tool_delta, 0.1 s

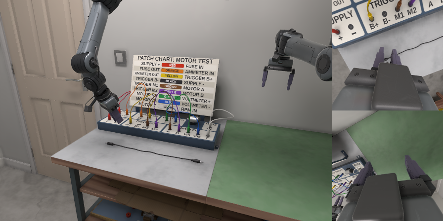R 510 232 979, -2 100 2, 86 2 -51, 94. L -216 376 907, 33 90 27, 64 0 -77, 22. Base. Camera 1353, 0 34 94, 100 -1 0

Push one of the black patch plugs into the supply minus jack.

R500500500 L492507494494481517500 B500500500
